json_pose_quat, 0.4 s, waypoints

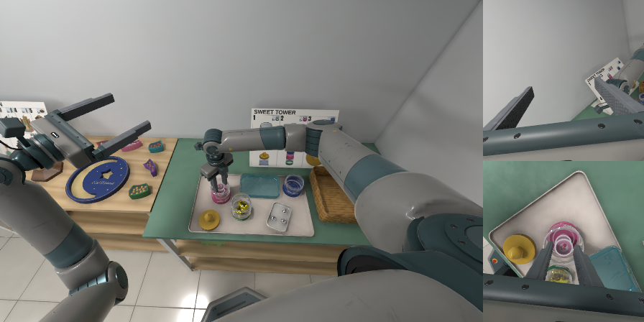R 586 -103 894, 0 0 -100, 45 -89 0, 43. L 623 105 1296, 59 -80 -7, -79 -56 -24, 128. Camera 130 -28 1581, 61 -23 -76, -36 -93 0
{"right": {"position": [0.586, -0.103, 0.894], "rotation": [0.002, -0.973, -0.232, -0.001], "gripper": 0.043}, "left": {"position": [0.623, 0.105, 1.296], "rotation": [0.233, 0.609, -0.407, 0.640], "gripper": 0.128}}

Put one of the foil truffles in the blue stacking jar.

{"right": {"position": [0.550, -0.142, 0.944], "rotation": [0.032, -0.959, -0.251, -0.126]}, "left": {"position": [0.622, 0.104, 1.296], "rotation": [0.232, 0.608, -0.407, 0.640]}}
